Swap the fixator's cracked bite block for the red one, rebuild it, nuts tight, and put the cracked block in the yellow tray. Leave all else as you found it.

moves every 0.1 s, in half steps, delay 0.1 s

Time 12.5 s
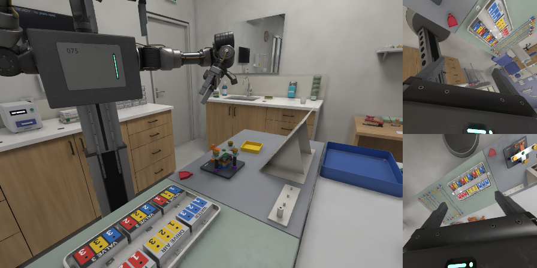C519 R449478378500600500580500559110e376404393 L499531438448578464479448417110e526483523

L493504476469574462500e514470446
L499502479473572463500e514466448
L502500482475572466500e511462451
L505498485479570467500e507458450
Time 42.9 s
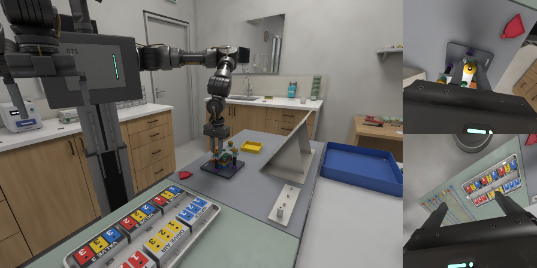C519 R414524351500600500580500559110e359419351 L515592434500600500412499548027e532489482

L500496498500376500500
L500496498500376498500e501508506
L500496498500374498500
L500496498500376500500e500502502
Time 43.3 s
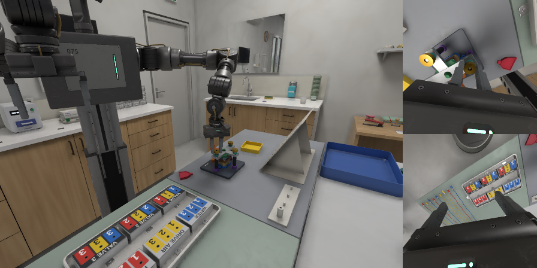C519 R414524351500600500580500559110e359419351 L515592434499600500408500461027e532492484

L500496498500376498500
L500496498500376498500
L500496498500374500500
L500496498500374500500
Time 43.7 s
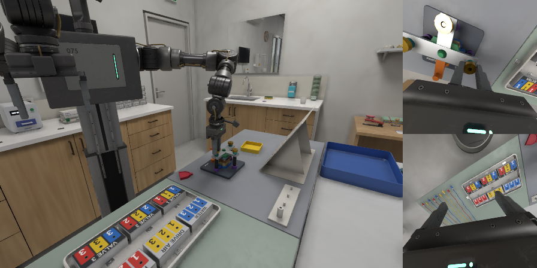C519 R414524351500600500581500559110e360419350 L515592434500600500462500408027e532493484

L500496498500376498500e501502504
R498500500 L500496498500376498500
L500496498500376500500
L500496498500376500500
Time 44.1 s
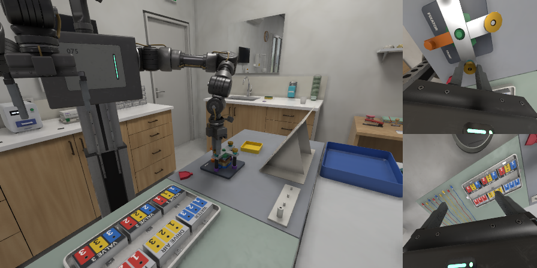C519 R414524351500600500581500559110e359419351 L515592434500600500558500419027e532496486

L500496498500376500500e500500500
L500496498500374500500
L500496500500376500500
L500500500500374500500
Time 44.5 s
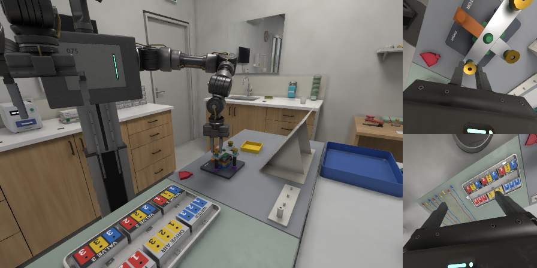C519 R414524351500600500581500559110e359419350 L515591434500600500600500494027e531497486

L500500500500374500500
L500500500500384500500e500502500
L500500500500426500500
L498500500500470500500
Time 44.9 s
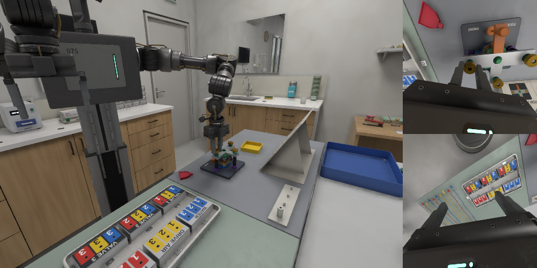C519 R414524351500600500581500559110e359419350 L515591434500600500579500562027e531498487

hold
L500498500
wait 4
L500498500
hold
hold
hold
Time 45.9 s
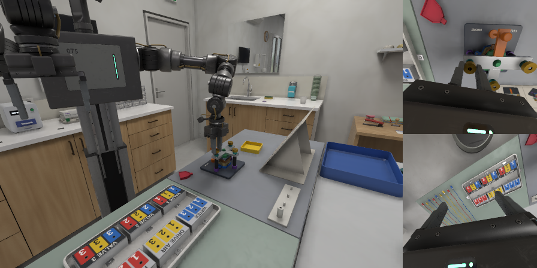C519 R414524351500600500580500559110e359419351 L515591434500600500575500566026e531498487

L498494500
L498490500
L500486500
L500486500500504500500
L499486496500520500500
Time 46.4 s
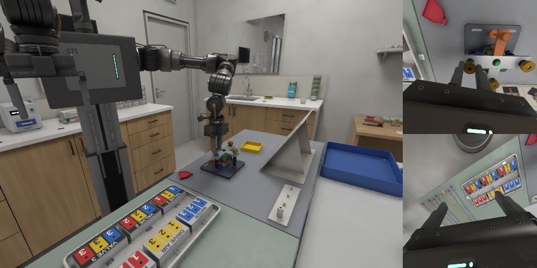C519 R414524351500600500581500559110e359419351 L515589434500600500575500566026e532496487

L498488489500542500500
L496492481500568500500e500478471
L496498472500588500500e500476463
L496506462500598500500e497490456
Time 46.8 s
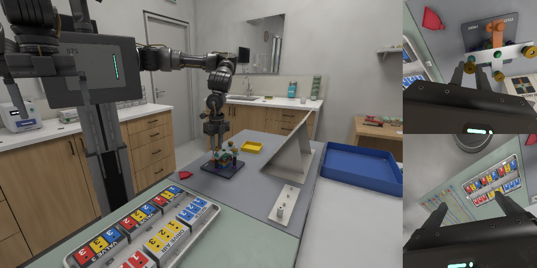C519 R414524351500600500581500559110e360419350 L514587431500600500594500535026e532493483

L495514458500602500500e495500450
L494524456500600498500
L496534456500600498500
L496546456500600500500
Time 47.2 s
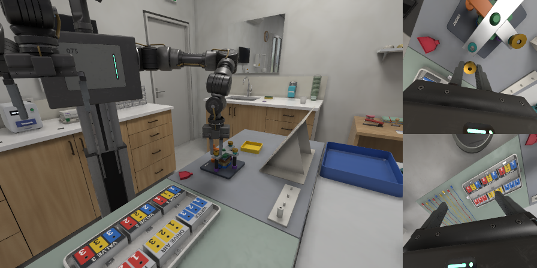C519 R414524351500600500581500559110e359419351 L513591422500600500593500464026e530494472

L494550456500600500500
L494556456498600500500
L496556456498598500500
L496558462500600500500
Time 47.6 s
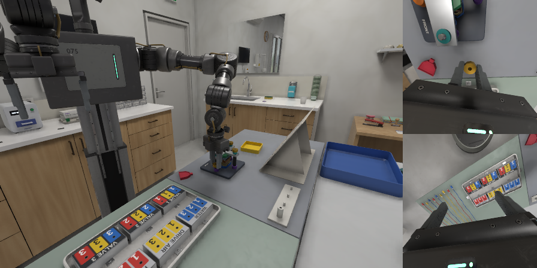C519 R414524351500600500581500559110e359419351 L512602413500600500547500412026e527500461

L495554468500598500500
L497550479500578500500
L499544487498552500500
L499536494498528500500e489514483
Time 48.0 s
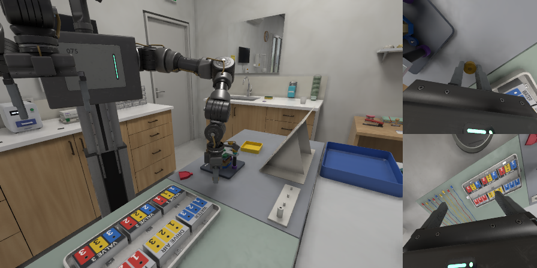C519 R414524351500600500581500559110e359419351 L512612407500600501491501400026e523504453

L500526500
L500514500
L500508500500500500516
hold
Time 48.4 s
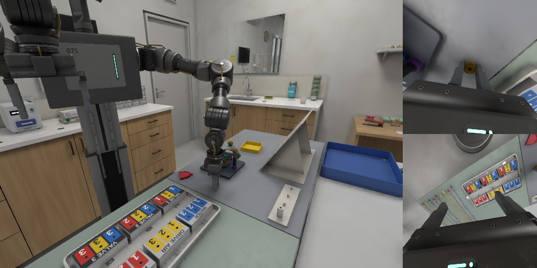C519 R414524351500600500581500559110e360419350 L512618407500600500479500402026e522507451

L500498500
hold
hold
hold
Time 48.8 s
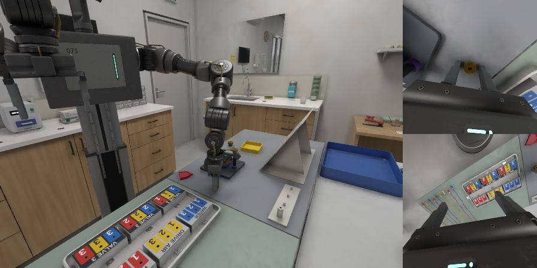C519 R414524351500600500581500559110e360419350 L512618407500600500479500402042e522507451

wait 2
L498490500
L498482502
L500472500
L502466500500502500500
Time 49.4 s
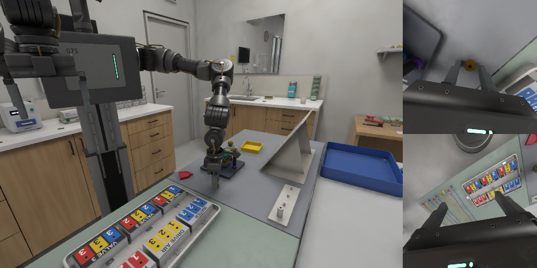C519 R414524351500600500581500559110e360419350 L511615407500600500479500402042e522505452

L505460505500520500500
L510458512500542500500
L518456522500570500500
L524454532500588500500e519462535
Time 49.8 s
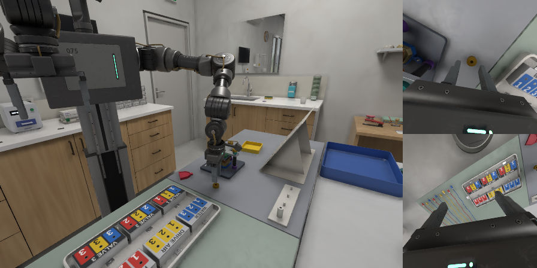C519 R414524351500600500581500559110e360419350 L514606409500600500452500413042e525498455

L532454542500598500500e521464546
L538454550500600500500e521468560
L542454552502600500500e518470566
Re500498498 L540458552502600500500e516478565
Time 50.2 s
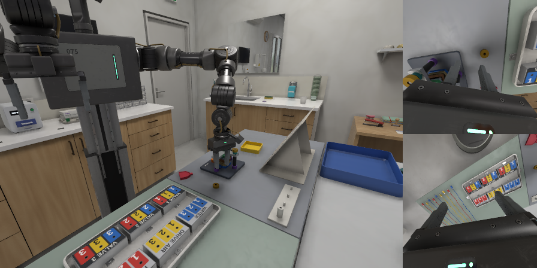C519 R414524351500600500581500559110e359419350 L521597419500600500406500465042e529491467

L540464550500600500500e513476560
L540470552500602500500e511476560
L540472550500602500500e507484559
L538476550502600500500e506490555
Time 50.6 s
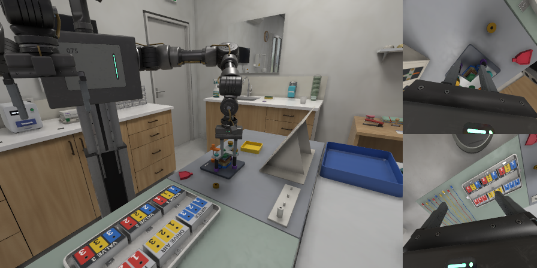C519 R414524351500600500581500559110e359419350 L530590429500600500407500536042e532486480

Re500500500 L535484545502600500500e504496548
L531488538500598500500e501498541
L523492528500580500500
L514494520500558500500
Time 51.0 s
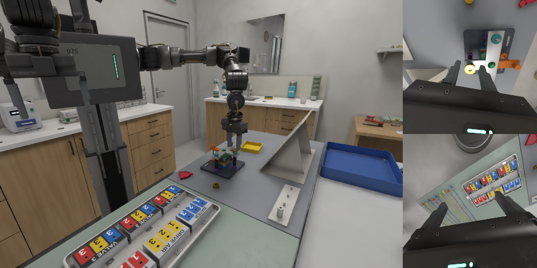C519 R414524351500600500581500559110e359419350 L535587437500600500444500583042e532486487

L508498512502534500500
L503500505500516500500
L502500500
hold
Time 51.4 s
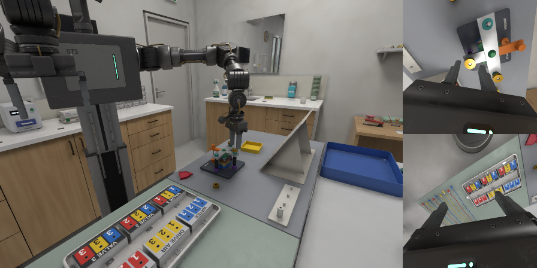C519 R414524351500600500581500559110e359420351 L537587439500600500463500593042e532485490

hold
hold
L500506500500516500500
L500514500500528500500
L500520500500522500500
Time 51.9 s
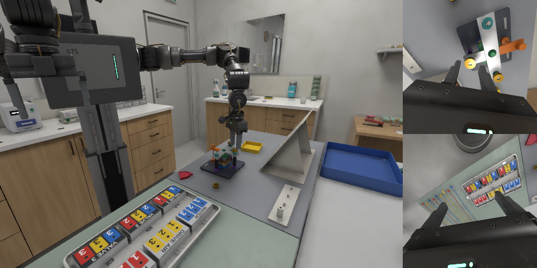C519 R414524351500600500581500559110e359420351 L537588439500600500470500595042e532485490

L500522500500510500500
L500520502
L500514500500500500460
L500508500500500500460
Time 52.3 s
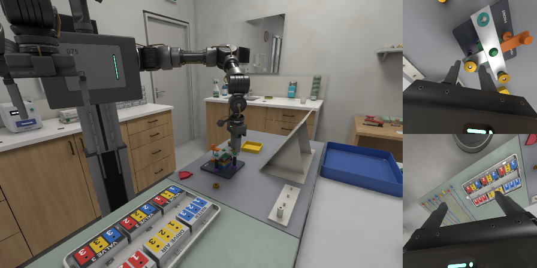C519 R414524351500600500581500559110e359420351 L537592439500600500477500597042e532487489

L498504500500500500462
hold
hold
hold
hold
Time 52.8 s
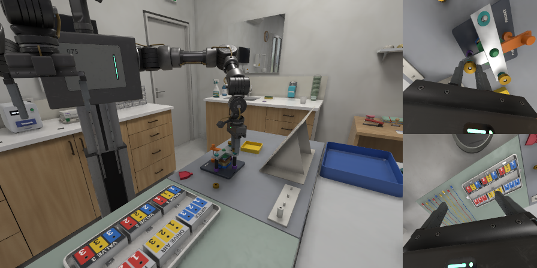C519 R414524351500600500580500559110e359420351 L537593439500600500477500597027e532488488

L498502500500450500500
L498502500500402500500
L498502500500378500500
L498502498500376500500e499508504
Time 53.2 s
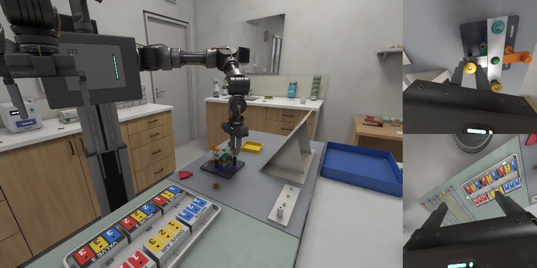C519 R414524351500600500580500559110e359420351 L537593439500600500438500578027e532489489

L498502498500376500500
L500502498500376500500
L500502498500376500500
L500502498500376500500
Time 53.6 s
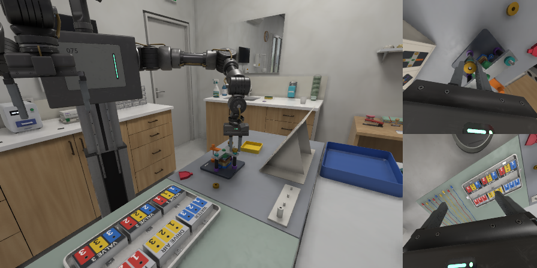C519 R414524351500600500580500559110e360419350 L537593439500600500400500502027e532491490

L500502498500376500500
L503502497500374500500e500510502
L503502497500374500500
L502502498500374500500
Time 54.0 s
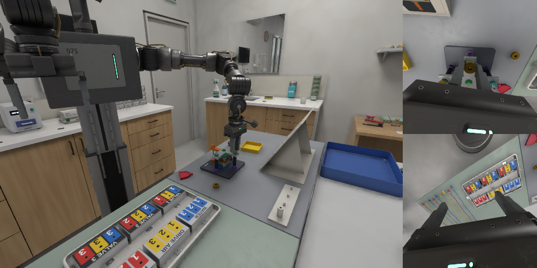C519 R414524351500600500581500559110e359420351 L537593439500600500445500417027e532495492

L502502498500376500500
L502502498500376500500e499510504
L504502499500376498500
L504502499500376498500
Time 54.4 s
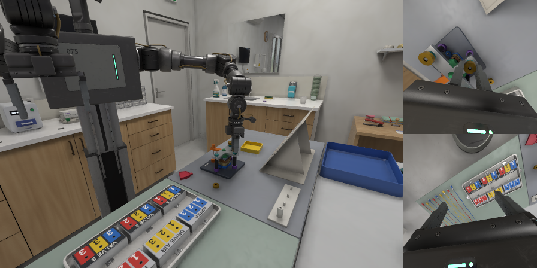C519 R414524351500600500581500559110e359420351 L537593439500600500529500404027e531497493

L504502501500376500500
L504502501500376500500e500504502
L504502501500376500500
L502502500500374500500
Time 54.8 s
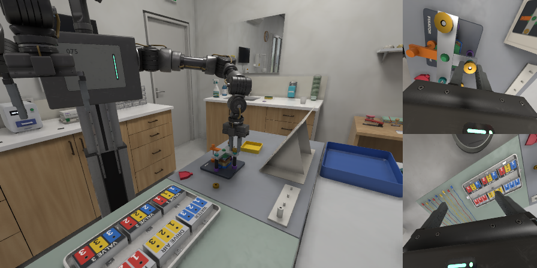C519 R414524351500600500581500559110e359419351 L537592439500600500592500462027e531499493

L502502500500376500500
L502502502500378500500
L502502502500376500500
L500502502502374500500e498508498
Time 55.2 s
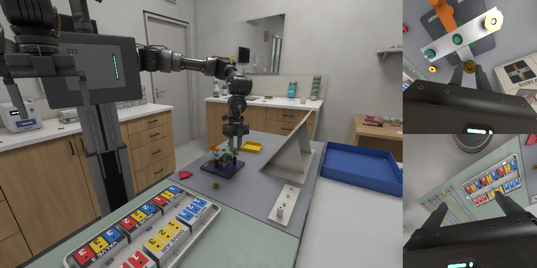C519 R414524351500600500581500559110e359419351 L537592439500600500593500537027e531501494

L500502502500376500500
L500502502500384500510
L500502502500426500507
L500502500500470500500
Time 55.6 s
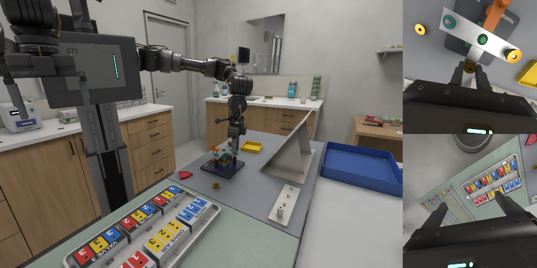C519 R414524351500600500580500559110e360419350 L537592439500600500533500595029e530503495

hold
L500500500500508500500
L500500502500550500500
L500498500500596500500e503488497
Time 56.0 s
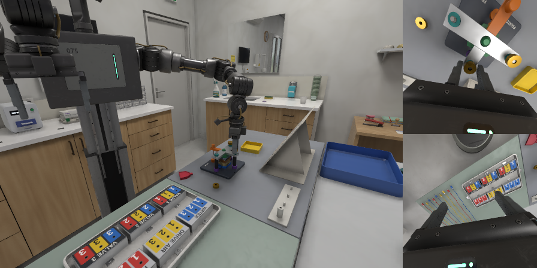C519 R414524351500600500580500559110e360419350 L537593439500600500543500590034e530503495

L500498500500620500500
L498498500500624500500
L498500500500624500500
L500500500500624500500e502488492
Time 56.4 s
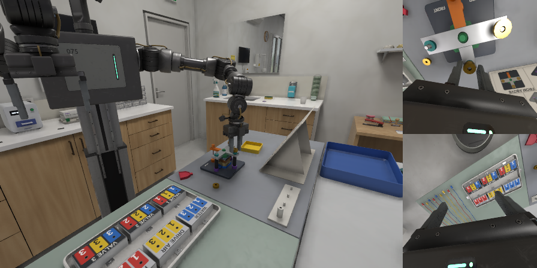C519 R414524351500600500581500559110e359419351 L537593439500600500597500525034e531501494

L500500500500624500500
L500500500500624500500
L498500500500624500500
L500498500500626500500e503484497
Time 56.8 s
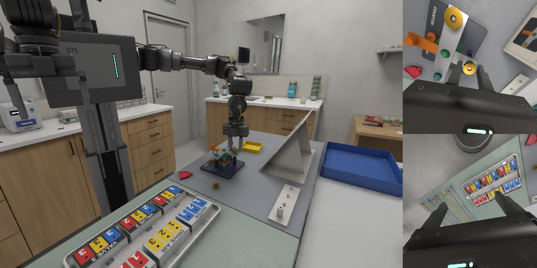C519 R414524351500600500581500559110e360419350 L537593439500600500581500441034e531499493

L500498500500626500500
L500500500500624500500
L500500500500624500500
L500500500500624500500
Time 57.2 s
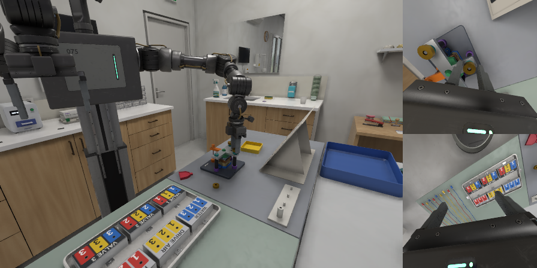C519 R414524351500600500580500559110e359419351 L537593439500600500503500400034e532496493

L498500500500624500500e501486494
L498500500500624500500
L500500500500624500500
L500498500498624500500
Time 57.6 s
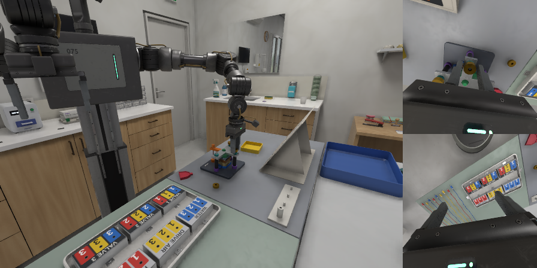C519 R414524351500600500581500559110e359419350 L537593439500600500424500435034e532494491

L500498500500624500500e501486494
L500500502500626500500
L500500500500624500500
L500500500500624500500e502486490
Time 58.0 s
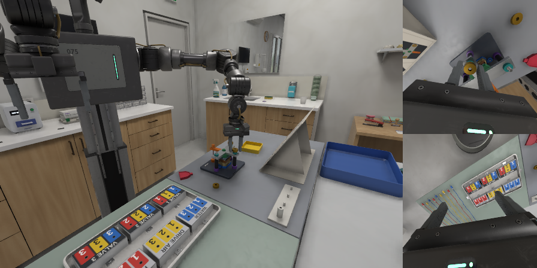C519 R414524351500600500580500559110e359420351 L537593439500600500402500519034e532492490

L500498500500624500500
L500498500500618500466
L498498500500588500500
L498500500500552500500
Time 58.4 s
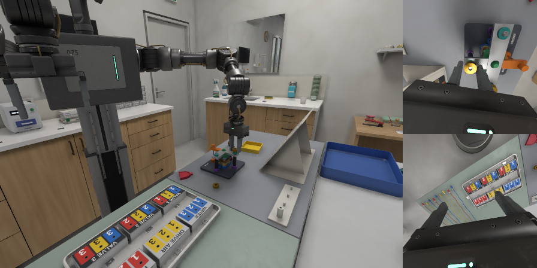C519 R414524351500600500581500559110e359420351 L537593439500600500440500580026e532489489

L500500498500524500500
hold
hold
hold
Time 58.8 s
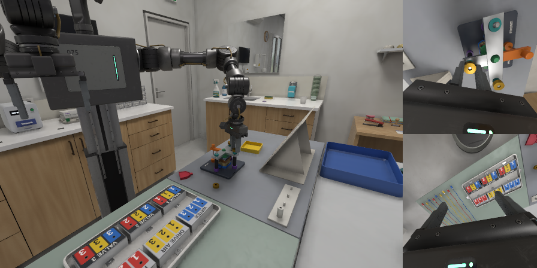C519 R414524351500600500580500559110e359420351 L537593439500600500454500589025e532489489

hold
L500500500500450500500
L500500500500400500500
L500500500500376500500
L500500498500376500500
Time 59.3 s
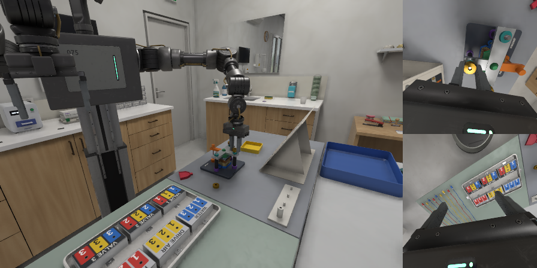C519 R414524351500600500580500559110e359420351 L537593439500600500414500551025e532491490

L500500498500374500500e499508504
L500500498500376500500
L500500498500376500500
L500500498500376500500
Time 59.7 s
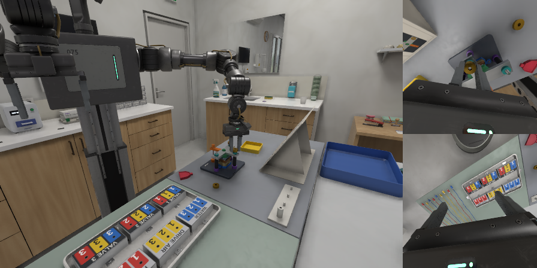C519 R414524351500600500581500559110e359420351 L537593439500600500407500464025e532493491

L502500498500374500500
L502500498500376500500e499508504
L502500498500374500500
L502500498500376500500
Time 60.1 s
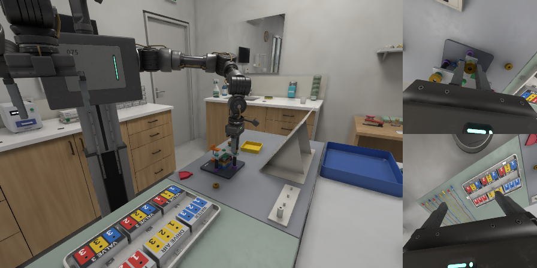C519 R414524351500600500581500559110e359420351 L537593439500600500470500405025e532496492

L502500498500374500500
L502500498500374498500e499506504
L502500500500376498500
L502500500500376500500
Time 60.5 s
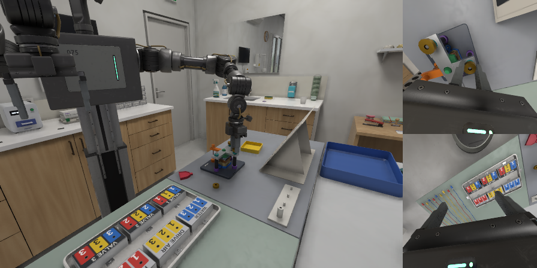C519 R414524351500600500581500559110e359420351 L537592439500600500555500417025e531498493

L502500500500374500500
L502500500500376500500
L502500500500376500500e500504500
L502500500500374500500
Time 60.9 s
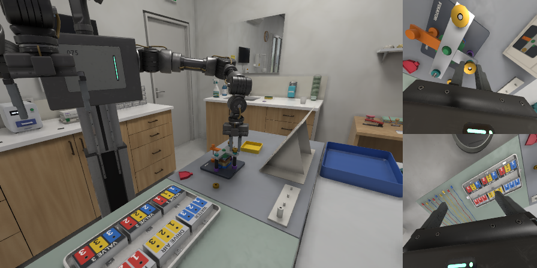C519 R414524351500600500581500559110e359420351 L537592439500600500600500492025e531500494

L502500500500376500500
L500500500500376500500
L500500500500376500500
L500500500500384500510
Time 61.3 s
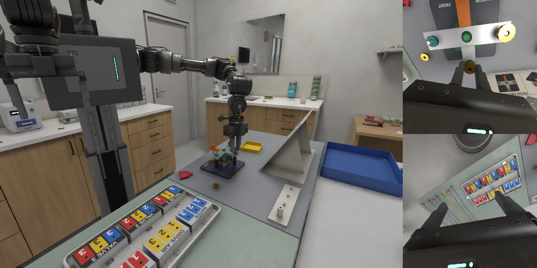C519 R414524351500600500581500559110e359420351 L537592439500600500569500573025e531502495

L500500500500426500509
L500500500500470500500
hold
L500500500500508500500e501492496
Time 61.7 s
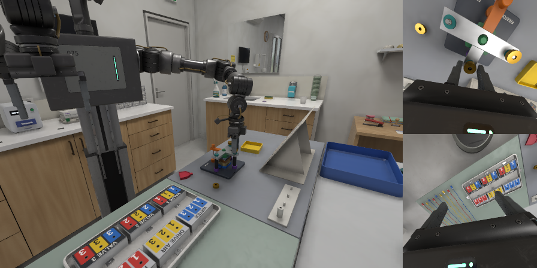C519 R414524351500600500581500559110e359420351 L537592439500600500541500591034e531503495

L500500500500550500500
L498500500500596500500
L498500502500620500500
L500500502500624500500
